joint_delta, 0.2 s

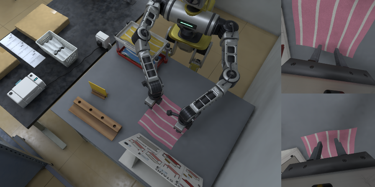R joints 97 -7 -115 44 -66 78 -34, 551 22 79, 0 0 -100, -99 17 0, 40. L joints 86 24 -93 51 90 -84 -74, 595 216 52, 0 -1 -100, -99 17 0, 42. Torso joints 336. Base. Camera 1034 207 1236, -39 -22 -89, -48 88 -1

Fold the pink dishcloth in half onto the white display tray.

R473478496459494493486500 L495500500497497505497500 B500500500
